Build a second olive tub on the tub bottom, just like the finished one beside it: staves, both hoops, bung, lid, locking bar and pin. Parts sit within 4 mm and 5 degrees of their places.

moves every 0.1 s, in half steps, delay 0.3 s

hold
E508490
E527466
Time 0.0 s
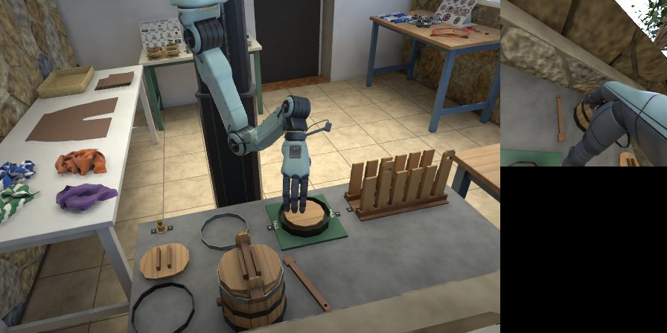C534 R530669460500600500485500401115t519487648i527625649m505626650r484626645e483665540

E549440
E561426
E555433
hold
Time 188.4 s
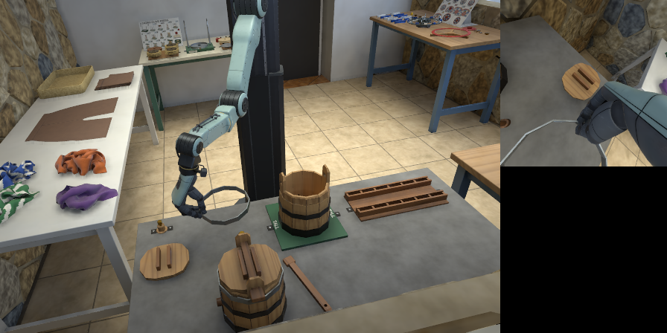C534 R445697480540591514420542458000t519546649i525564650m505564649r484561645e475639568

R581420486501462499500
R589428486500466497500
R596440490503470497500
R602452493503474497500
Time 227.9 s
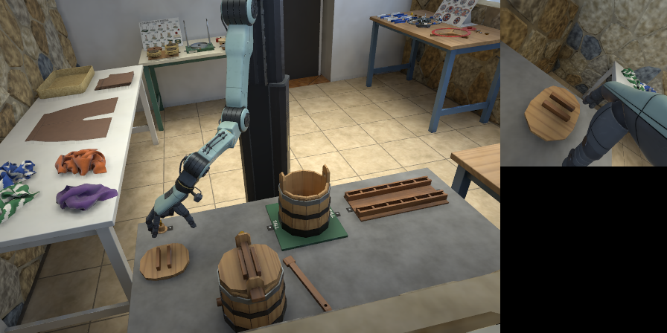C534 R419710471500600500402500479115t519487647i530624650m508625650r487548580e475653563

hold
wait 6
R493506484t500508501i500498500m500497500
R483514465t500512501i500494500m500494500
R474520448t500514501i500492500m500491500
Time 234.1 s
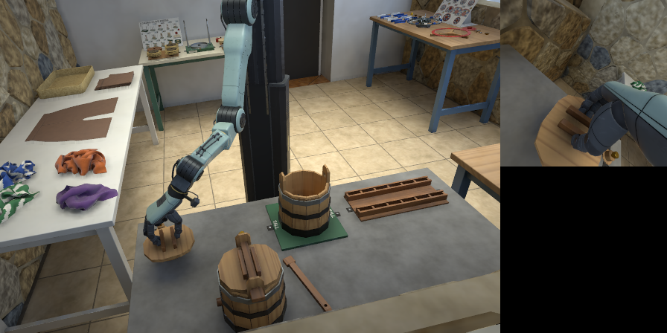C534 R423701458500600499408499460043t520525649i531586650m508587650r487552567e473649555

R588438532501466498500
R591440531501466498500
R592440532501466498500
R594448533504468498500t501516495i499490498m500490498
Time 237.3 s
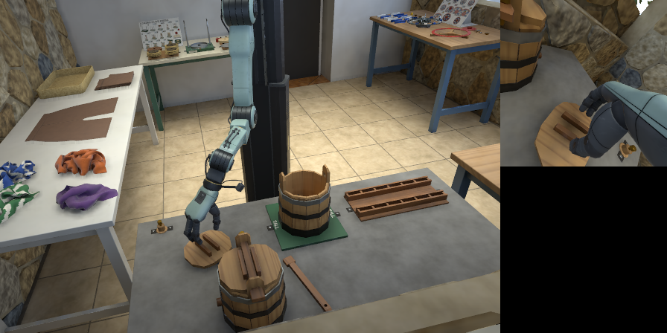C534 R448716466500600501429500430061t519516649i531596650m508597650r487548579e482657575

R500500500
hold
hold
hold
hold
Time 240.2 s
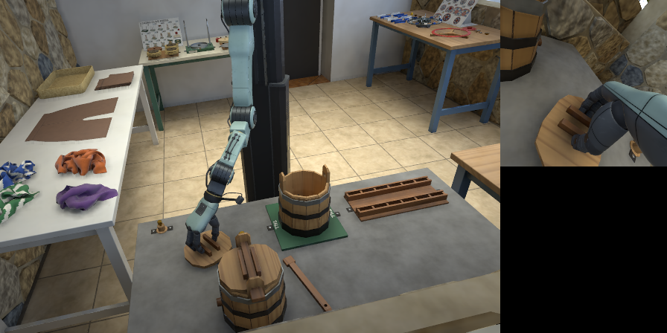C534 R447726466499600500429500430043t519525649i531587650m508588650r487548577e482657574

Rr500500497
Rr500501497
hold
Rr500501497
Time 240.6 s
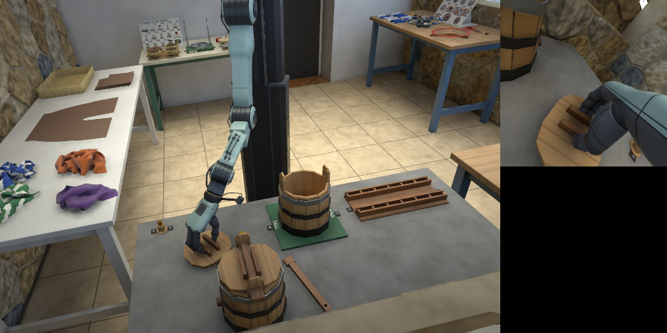C534 R447726466499600500429500430043t519526649i531587650m508588650r487548573e482657574

hold
Rr500501498
hold
Rr500502499
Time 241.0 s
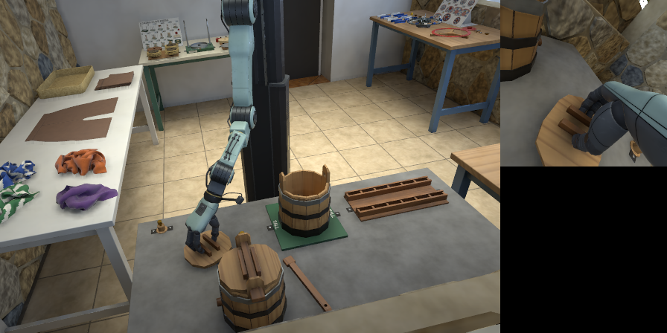C534 R447726466499600500429500430043t519526649i530587650m508588650r487550569e482657574

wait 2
R500488500
R500476500
R502456501
R505438503500498500500
R514424503500492500500
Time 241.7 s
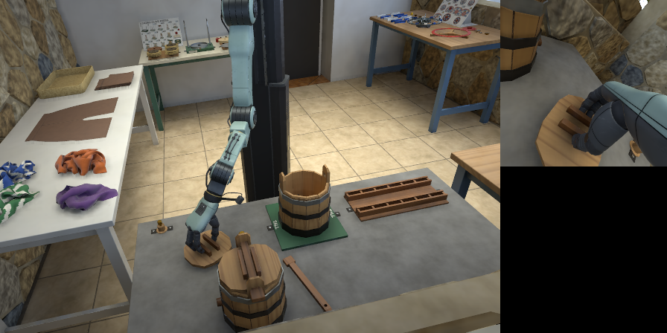C534 R447724466499600500429500430043t519526649i530587650m508588650r487552568e482657575

R526416508500486500500
R541412512502478501500
R553410516502470501500
R562410521503468499500
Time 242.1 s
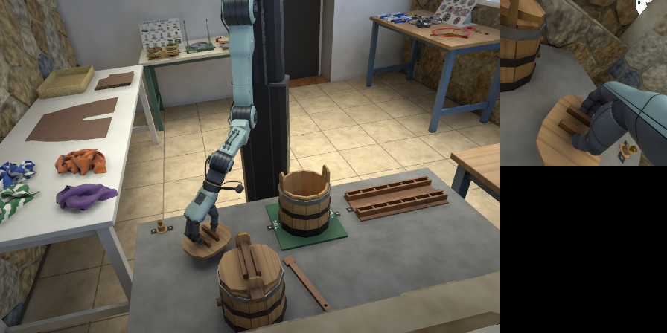C534 R450708467499600499433499426043t519526649i530587650m508588650r487552568e483658577

R567414524503468499500
R569418525503468499500
R570422526503468499500
R575426529503468499500
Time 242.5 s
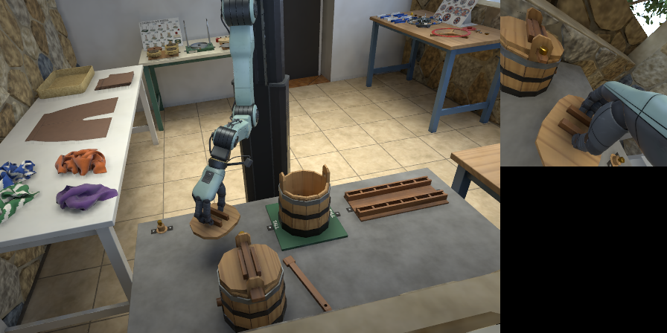C534 R461690471498600500449499414043t519526649i530587650m508588650r487552568e485658581

R576430532503470499500
R581434535503472499500
R586440535503474499500
R590452535502474497500
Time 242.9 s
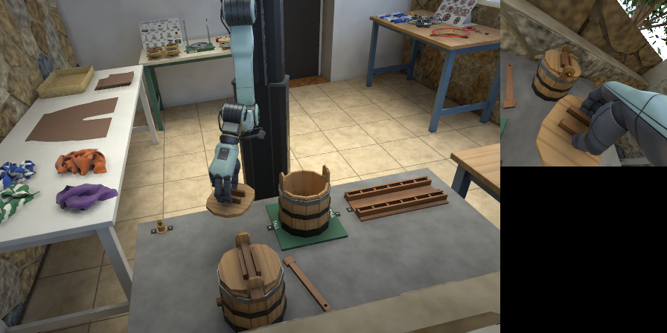C534 R477674477498600500471499404043t519526649i530587650m508588650r487552568e486659582

R594460537502474497500
R597472539502476497500
R600484539502478497500
R601496537501478498500
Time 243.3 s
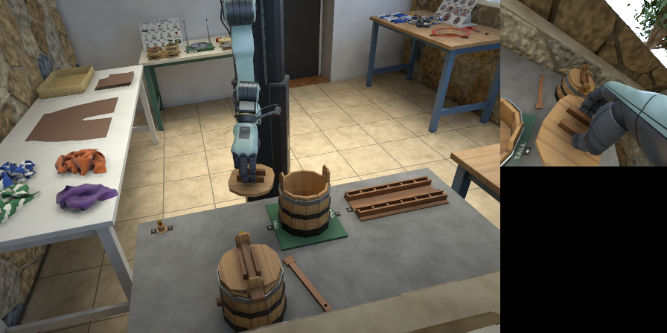C534 R499661486498600500493500400043t519526649i530587650m508588650r487552568e489658582

R601506537499478497500
R596516534500480496500
R586520531502480497500
R563518519501484498500
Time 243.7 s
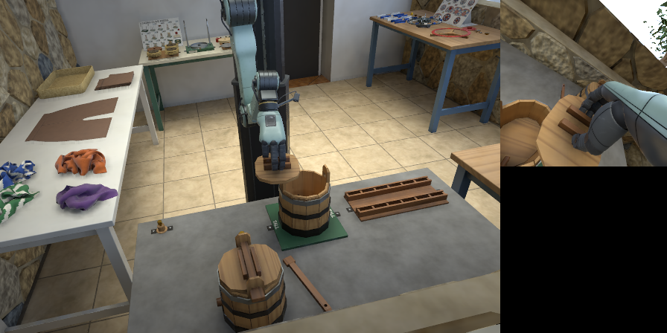C534 R519659493498600500508500400043t519526649i530587650m508588650r487552568e492659585

R537512512499490497500
R519506506
R508502502501498498500
R502500501
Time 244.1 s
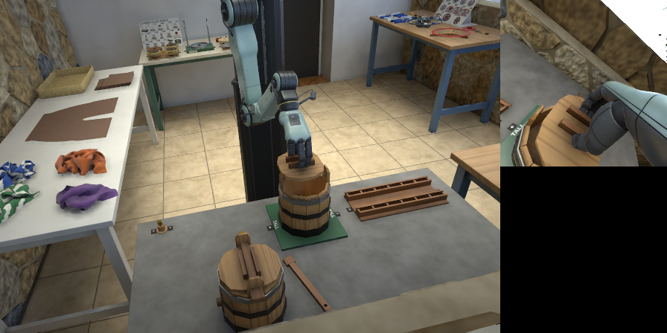C534 R535663499499600500521500402043t519526649i530587650m508588650r487552568e493659587

hold
hold
hold
hold
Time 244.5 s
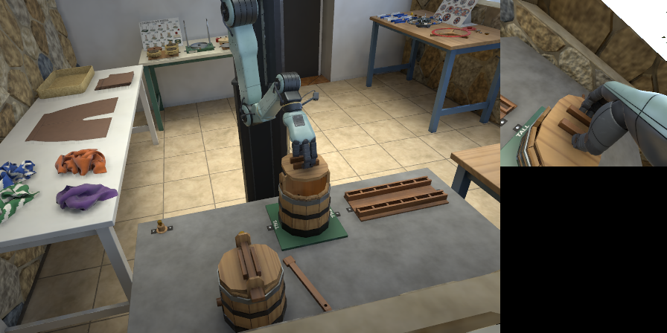C534 R537664500500600500522500402043t519526649i530587650m508588650r487552568e493659587

R500500500
R502504501
R502510501
R501514498
R501520498
R500524500
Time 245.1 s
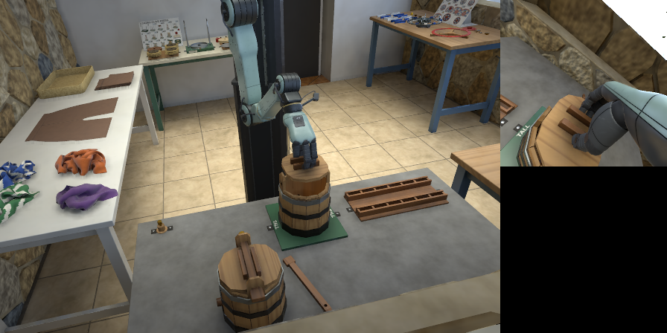C534 R537666500500600500522500402043t519526649i530587650m508588650r487552568e492659588

R500526500
R499530502
R499530502
R500530500
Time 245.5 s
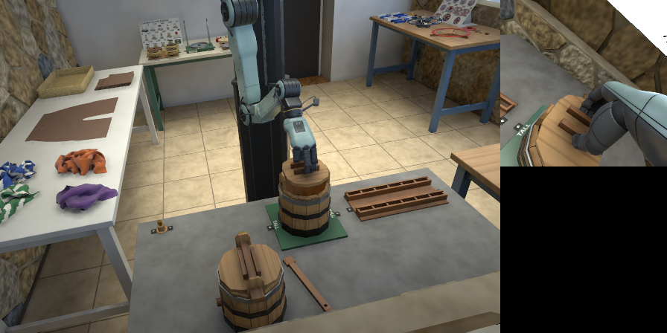C534 R537672499500600500522500402043t519526649i530587650m508588650r487552568e491659591

R500528500
R500524500
R500520500
R499514502
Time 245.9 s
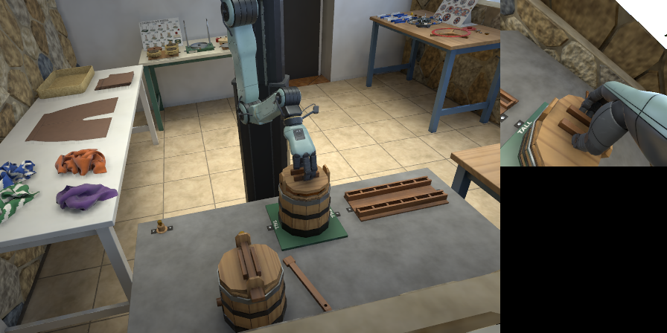C534 R537678499500600500522500402043t519526649i530587650m508588650r487552568e489660594

R499508502
R500506500
hold
hold
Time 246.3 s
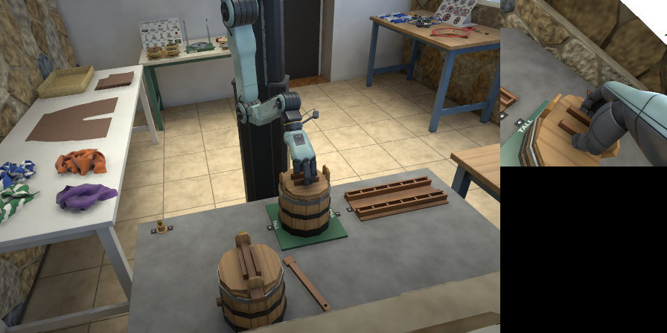C534 R537681499500600500522500402043t519526649i530587650m508587650r487552568e488660596

R500504500t502517497i500491499m500492498
Rt500501500i500499500m500499500
Rt500499500i500501500m500501500
hold
Rt500500499i500501500m500501500
Ri500501500m500501500
Rt500496500i500505500m500505500r500500501
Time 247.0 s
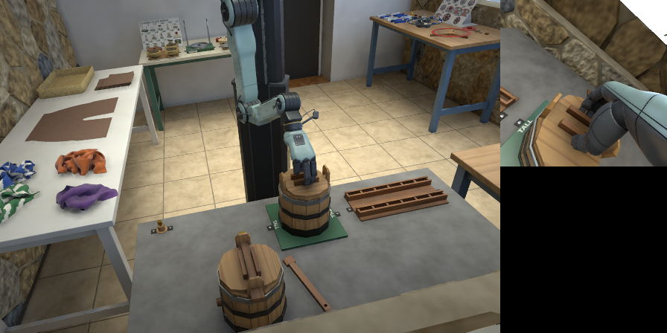C534 R537681499500600500522500402047t519523649i531589650m508589650r487552568e488660596

Rt500493501i500507500m500507500r500498505
R500500500t501495501i500504500m500504500r500497508
Rt501498500i500501500m500500499r500497508
Rt501501500i500498500m500498500r500499506
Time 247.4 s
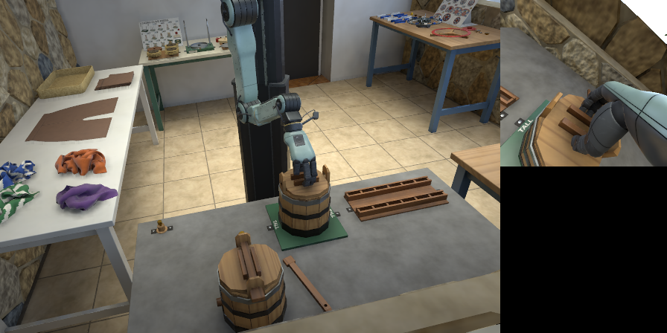C534 R537682499500600500522500402055t519520649i531594650m508594650r487551570e487660596

hold
Rt500501500i500499500r500500502
hold
Rr500500501
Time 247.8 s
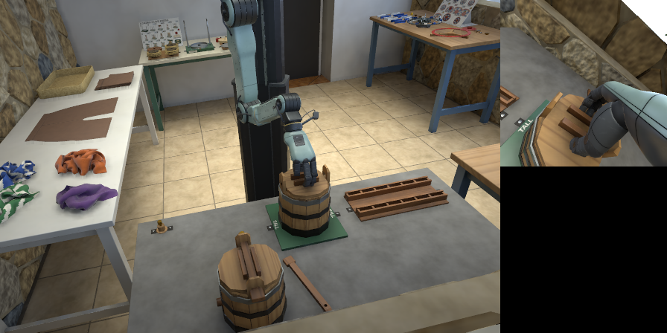C534 R537682499500600500522500402057t520518649i531594650m508594650r487548578e487660596

R500496500t500503500i500496500m500496500
R500486500t500507500i500495500m500495500
R500468500t500505500i500495500m500495500
R500448500t500505500i500494500m500495500
R499440495502502501500t500500499i500498500m500499500
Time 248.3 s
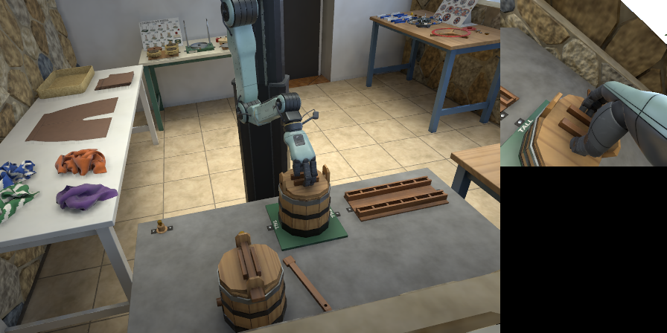C534 R537681499500600500522500402050t520521649i531590650m508590650r487548580e488660596

R494444487502506501500t500512498i499494499m500494499r500500499
R484460472503516502500t500501500i500498500m500498500r500500501
R474482453505530503500t500502500i500498500m500497500r500500501
R463508440507540504500t500507499i500495499m500495499r500500499
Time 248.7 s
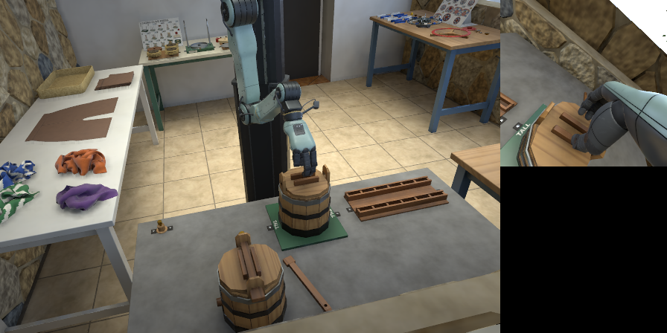C534 R537669498500600500520500402040t520526648i530585650m508586650r487548580e492659589

R452528431507548504500t500499500i501500500m500499500r500500499
R446544430505554503500t500499500i500501500m500501500
R443554435502556504500t500496501r500500501
R443562442501556503500
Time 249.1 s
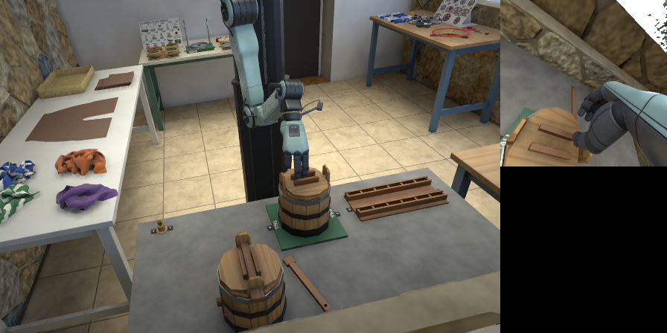C534 R528669486499600506491505401029t520533648i531581649m508581649r487548579e496657578

R443570447499556502500
R448578450499556502500
R453586450498554499500
R460586452497552498500
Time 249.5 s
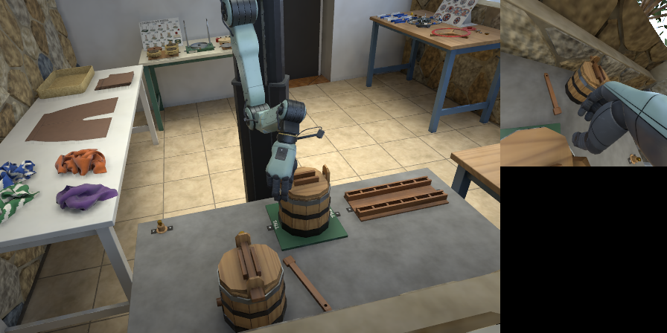C534 R516683473501600509450508414036t520529649i530583650m508584650r487548580e498655570

R467584456496548500500
R476572466497540501500
R485552478498530499500
R492530486498518499500
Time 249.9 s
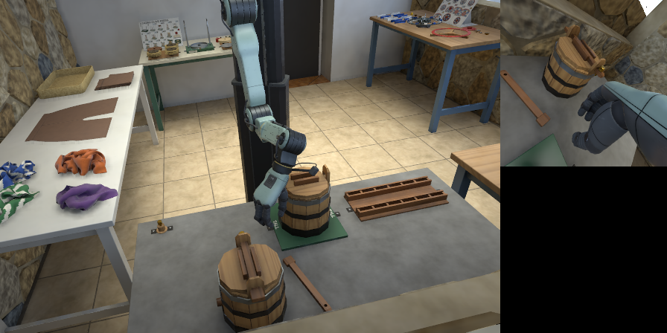C534 R507702462505600507420508441036t520529649i530583650m508584650r487548580e499652560

R498512496
R500502500
hold
hold
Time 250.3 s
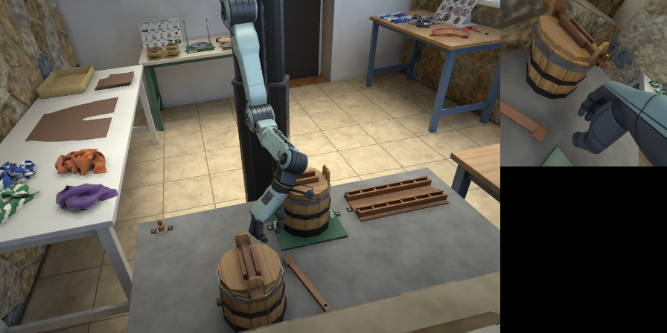C534 R505709458507600506412509454036t520529649i530583650m508584650r487548580e500649555

B502500503
B510500512
B522500526
B533501538
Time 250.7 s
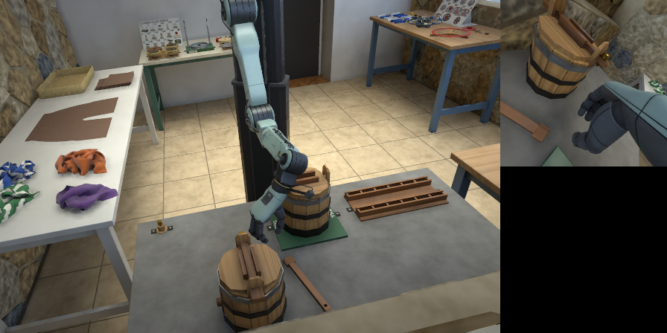C534 R505709458507600506412508453036t520529649i530583650m508584650r487548580e500649555

R501506494502500501500 B540502547
R503504495 B544502551
B544502550
B541502547
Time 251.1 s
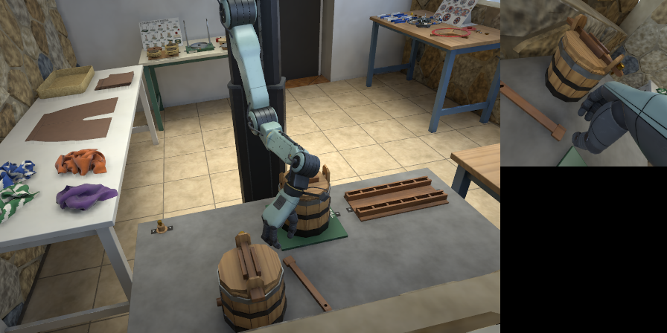C534 R523710446506600507419508442036t520529649i530583650m508584650r487548580e504649543

B533501539
B523501526
R497498503 B511500513
R496496504
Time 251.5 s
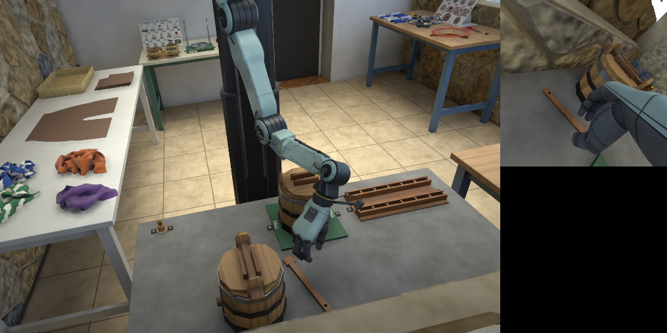C534 R541710435504600507427508432036t520529649i530583650m508584650r487548580e511649528

hold
hold
hold
hold
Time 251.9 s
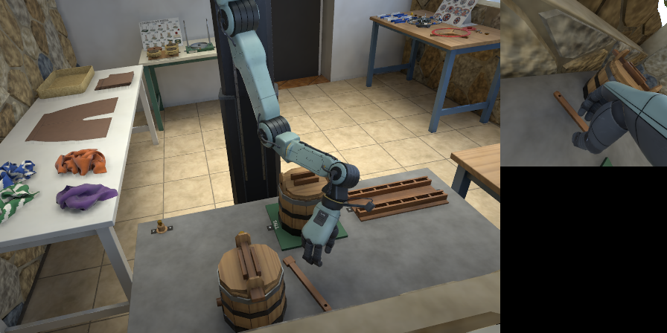C534 R543709434504600507428508431036t520529649i530583650m508584650r487548580e512649526

hold
hold
R487512496499508501500
R475530485496516504500
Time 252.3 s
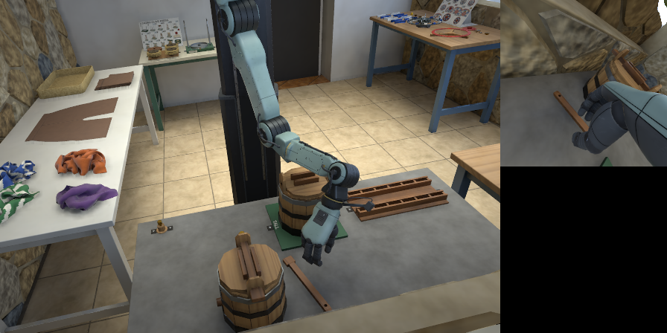C534 R544710434504600507429508431036t520529649i530583650m508584650r487548580e512649526

R462550475493524504500
R451560470491532506500
R457550475494528506500
R472532485496518504500
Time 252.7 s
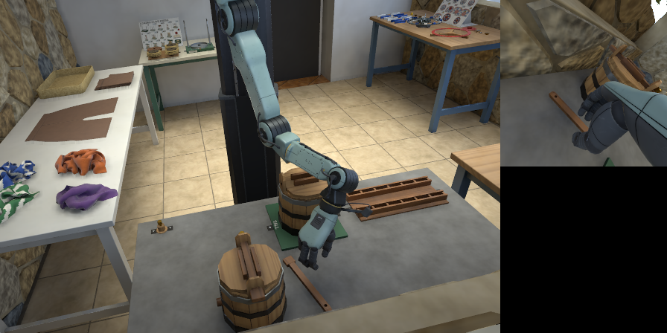C534 R539716431503600504421505439036t520529649i530583650m508584650r487548580e513648523

R485516493496510501500
R494506497
R499502499499500501500
hold
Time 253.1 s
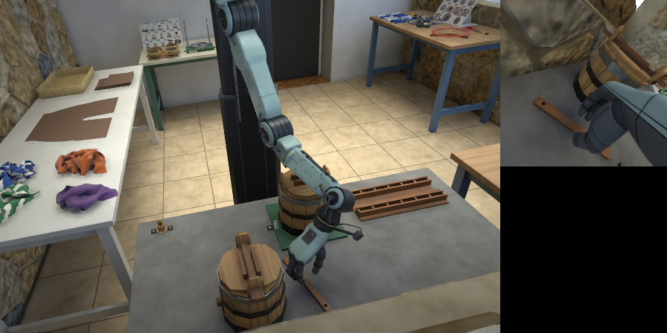C534 R532724427501600500412501452036t520529649i530583650m508584650r487548580e514645517

hold
hold
hold
R500506500
R500514500
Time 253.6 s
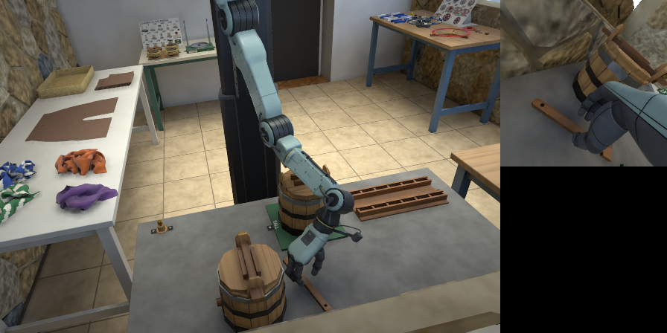C534 R531725427500600500412500452036t520529649i530583650m508584650r487548580e514645517

R501524499
R501530499
R500526500
R500518500
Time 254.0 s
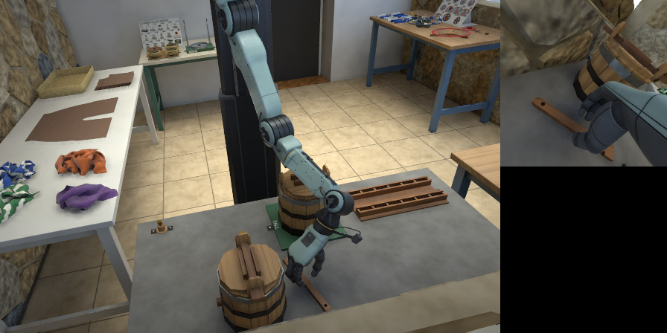C534 R532729427500600500412500452036t520529649i530583650m508584650r487548580e515644516

hold
hold
hold
hold
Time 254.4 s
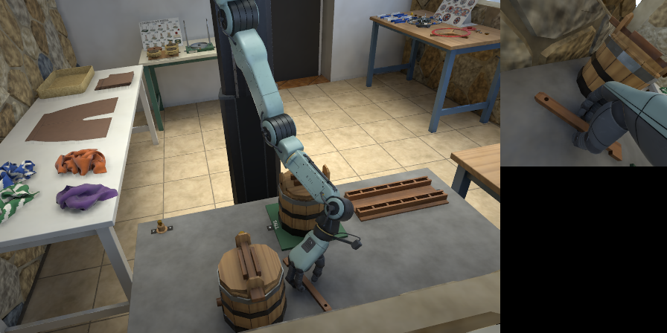C534 R532732426500600500412500452036t520529649i530583650m508584650r487548580e516642514

hold
R499502501t499500500
R499504501
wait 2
Rt499503500i500497500m500497500
Rt500505500i500496500m500496500
Ri500496500m500496500
R497504500t500505500i500496500m500496500
